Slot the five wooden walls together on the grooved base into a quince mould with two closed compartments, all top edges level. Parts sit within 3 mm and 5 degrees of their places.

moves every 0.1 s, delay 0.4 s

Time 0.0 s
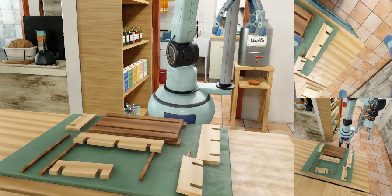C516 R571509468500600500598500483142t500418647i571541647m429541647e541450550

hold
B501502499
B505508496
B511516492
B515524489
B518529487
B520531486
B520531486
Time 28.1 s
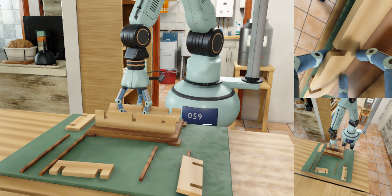C516 R489578476500600498474498403050t500466645i528516645m472517645e528445512

R500500497505500498500t500505499i495497499m505496499
R500500497506500499500t500505500i496497500m505496499
R499500498506500499500t500504500i496497500m504496499
R499500498507500498500t500504500i496497499m504497499
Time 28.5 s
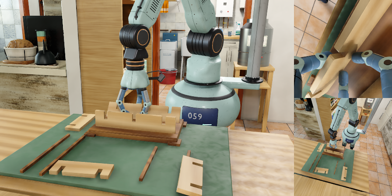C516 R489578475501600502474502403032t500475644i520512643m480513644e527447509

R499500497507500498500t500504500i496496499m504496499
R499500497506500498500t500505499i496496499m504496499
R499500497505500499500i496497499m504496499
R499500497505500499500t500505499i496497499m504496499
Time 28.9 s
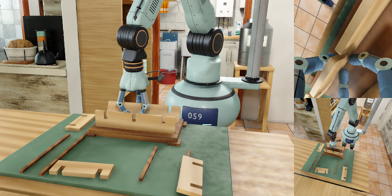C516 R489577474502599510474510404023t500479644i516510643m484510643e526448507

R500500497505500499500
R500500498505500499500t500504499i497497499m504496499
R500500498505500499500t500505498i497496498m504496498
R499500498503500499500
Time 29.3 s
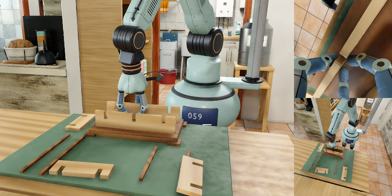C516 R489577473505598519475519405015t500483644i512508643m488508643e524451503

R500500500499500500500i497496498
R500501502491500502500i497497499
R501501503483500504500
R501501503482500505500t500506498
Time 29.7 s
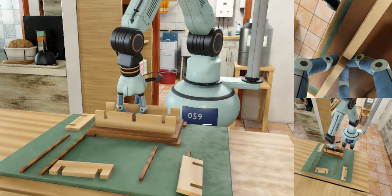C516 R488577472507596526475527407011t500484644i510507643m490508643e523454500

R500501503485500504500t500504499m501498500
R500501501492500502500t500501500i500499500m500499500
R500501500497500501500t500499500i501500500m499500500
Rt500497500i503501500m497501500
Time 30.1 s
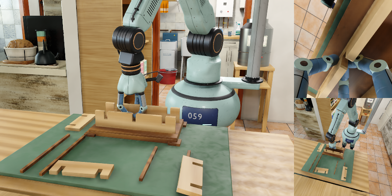C516 R488578472504599514475515404008t500484644i508506642m492507642e525450504

Rt500495499i505503500m495503500
Rt500492500i511505502m490505502
Rt500494501i510504503m490504503
Ri508503503m492503503
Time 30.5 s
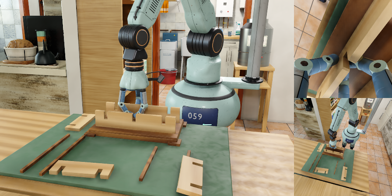C516 R488578472500600500474500403009t500483645i508507643m492507643e527447509

Rt500499501i505502502m495502502
Rt500499501
Ri502501501m498501501
hold
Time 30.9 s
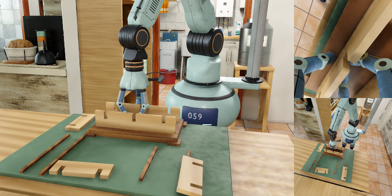C516 R489578472500600500474500403027t500476645i517511644m483511644e527447509

hold
R500488500t500488500i511506500m489506500
R500475500t500477500i520511500m480511500
R500468501i518510500
R498467501500497500500
R485467500500483500500
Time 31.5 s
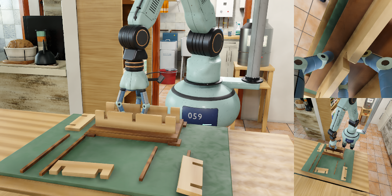C516 R488578472500600500474500403035t500474647i522513647m478513646e527447509

R470471501500468500500m498501500
R459480502501457499500
R454490503501451500500
R453501503500450500500
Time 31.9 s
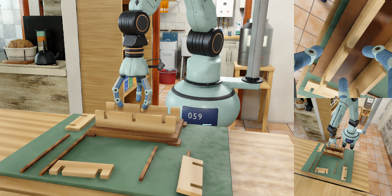C516 R488565472499600500476499403078t500452647i540523647m460523647e532442515

R453510503500449500500
R452523503500448501500
R454534503500450501500
R466538502500462501500
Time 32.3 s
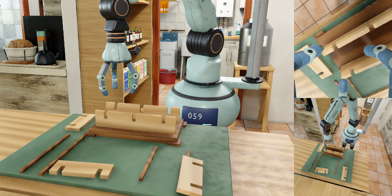C516 R472556473500600500535500406081t500451646i542524647m458524647e527443517

R480534501499477501500
R491520501499489501500
R498507501500496501500
hold
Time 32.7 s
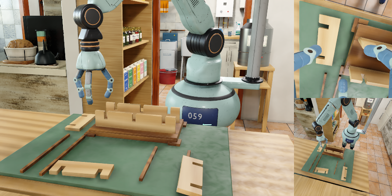C516 R452565475501600500590499457081t500451647i542524647m458524647e512453512

hold
R500508499
R500516499500501501500
R501518499
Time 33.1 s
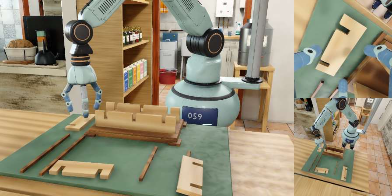C516 R446574475501600500597499478081t500451647i542524647m458524647e505459510

R501515500
R500512500
R500510500
R500506500
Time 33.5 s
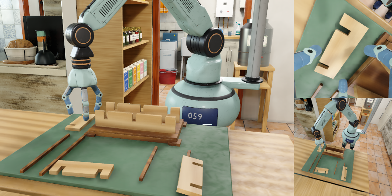C516 R446578475500600500597500477081t500451647i542524647m458524647e505461509

hold
hold
Rt500512500i490494500m510494500
hold
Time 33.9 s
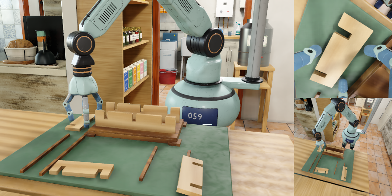C516 R446583475500600500597501477081t500451647i542524647m458524647e503463507

Rt500510500i490494500m510494500
R499501500t500501499i497498499m503498499
Rt500502499i497498499
hold
